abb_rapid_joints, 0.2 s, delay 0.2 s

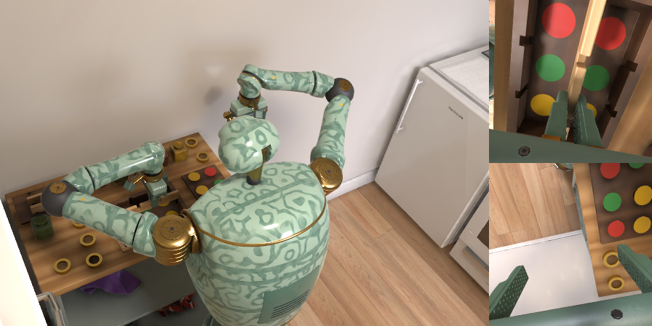R joints 126 48 -94 115 -108 118 -152, 431 -200 1065, 0 0 -100, 0 100 0, 110. L joints 106 46 -94 131 126 -105 27, 383 161 935, 0 0 -100, 100 -1 0, 9. Torso joints 259. Base. Camera -627 591 2238, 56 -43 -71, -52 -85 10
T_ROB_R: MoveAbsJ [126.5,47.9,-94.5,115.2,-108.1,118.1,-152.1], vmax, fine, tool0;
T_ROB_R: g_MoveTo 110.0;
T_ROB_L: MoveAbsJ [106.3,45.8,-94.4,130.5,125.8,-105.2,27.3], vmax, fine, tool0;
T_ROB_L: g_MoveTo 9.1;
Set_torso [258.7];
Set_base [0.0,0.0,0.0];

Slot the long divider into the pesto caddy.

T_ROB_L: MoveAbsJ [103.1,45.9,-95.2,130.7,121.4,-104.0,27.0], vmax, fine, tool0;
T_ROB_L: g_MoveTo 0.0;
